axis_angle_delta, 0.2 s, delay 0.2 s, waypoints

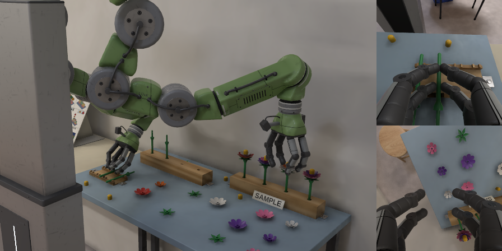R 360 -469 1014, 0 0 -100, 37 93 0, 43, tips 18 -30 147, 18 29 146, -18 29 146, -18 -29 146. L 353 223 824, -70 5 -71, 7 100 0, 0, tips 18 7 146, 18 -6 146, -18 -11 147, -18 9 147. Base. Camera -666 -940 1453, 75 59 -29, 62 -78 1

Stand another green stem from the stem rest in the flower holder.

right position: -0.1 0.0 0.0; rotation: 0.63 -0.39 0.67 0.5; gripper: 4.3; thumb: 0.0 0.0 0.0; index: 0.0 0.0 -0.1; middle: 0.0 0.0 -0.1; ring: 0.0 -0.1 -0.1
left position: 3.4 -3.3 4.5; rotation: -0.07 -1.00 0.07 19.5; thumb: 0.0 -0.2 -0.1; index: 0.0 0.3 -0.2; middle: 0.0 0.6 -0.3; ring: 0.0 -0.6 -0.3
base: 0.0 0.0 0.0
